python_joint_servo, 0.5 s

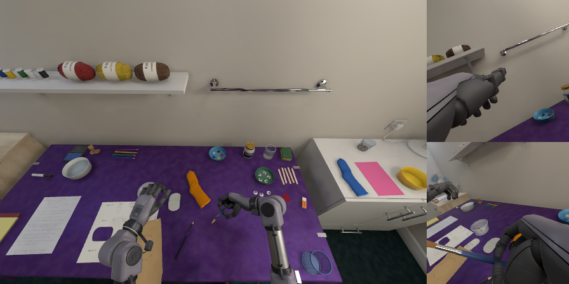R joints 2 -2 111 52 -86 5, 426 -62 218, -33 72 -61, 92 39 -3, 0, tips 16 38 108, 22 55 109, 5 45 64, -12 43 57, -28 39 52. L joints -11 2 124 36 -43 -20, 493 174 267, 53 -39 -75, -77 15 -62, 0, tips 64 -96 79, 24 -81 105, 5 -84 111, -14 -78 106, -33 -68 91. Torso joints 548. Base. Head -6 50. Camera 237 -8 917, 64 -7 -77, -11 -99 0
right.servo_j([0.031, -0.033, 1.929, 0.914, -1.504, 0.092])
right.gripper.move(0.000)
right.move_thumb(0.016, 0.038, 0.108)
right.move_index(0.022, 0.055, 0.109)
right.move_middle(0.005, 0.045, 0.064)
right.move_ring(-0.012, 0.043, 0.057)
right.move_little(-0.028, 0.039, 0.052)
left.servo_j([-0.195, 0.026, 2.164, 0.635, -0.744, -0.341])
left.gripper.move(0.000)
left.move_thumb(0.064, -0.096, 0.079)
left.move_index(0.024, -0.081, 0.105)
left.move_middle(0.005, -0.084, 0.111)
left.move_ring(-0.014, -0.078, 0.106)
left.move_little(-0.033, -0.068, 0.091)
torso.move(0.548)
base.move(0.000, 0.000, 0.000)
head.move(-0.105, 0.873)

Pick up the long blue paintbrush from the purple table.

right.servo_j([0.076, -0.025, 1.777, 1.212, -1.378, -0.266])
right.move_thumb(0.016, 0.040, 0.107)
right.move_index(0.022, 0.053, 0.107)
right.move_ring(-0.012, 0.042, 0.057)
right.move_little(-0.027, 0.039, 0.053)
left.servo_j([-0.080, 0.060, 2.094, 1.051, -0.927, -0.548])
left.move_thumb(0.064, -0.095, 0.079)
left.move_little(-0.032, -0.068, 0.091)
head.move(-0.104, 0.873)
